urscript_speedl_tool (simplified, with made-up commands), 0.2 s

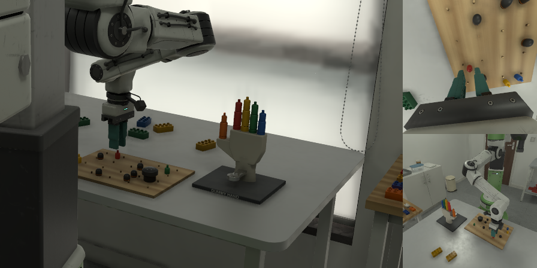R -206 594 1792, 0 100 0, -48 0 -88, 24. Base. Camera 651, 2 29 96, 100 -6 0

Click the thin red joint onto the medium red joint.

speedl(in_tool([-0.001, 0.000, 0.022, 0.00, 0.00, 0.00]), a=5)
rq_move(191)
set_base([0.000, 0.000, 0.00])
